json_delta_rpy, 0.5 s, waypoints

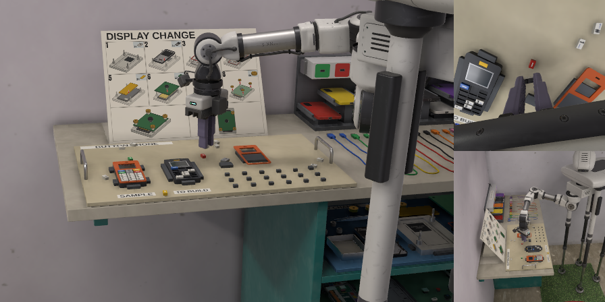R 741 -17 56, 0 0 -100, 24 -97 0, 14. Base. Camera -525 1120 633, 68 -65 -33, -68 -73 3

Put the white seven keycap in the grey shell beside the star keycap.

{"arm": {"position": {"x": -56.0, "y": 119.2, "z": -4.6}, "rotation": {"roll": 0.0, "pitch": 0.0, "yaw": -36.2}, "grip": 0.08}}
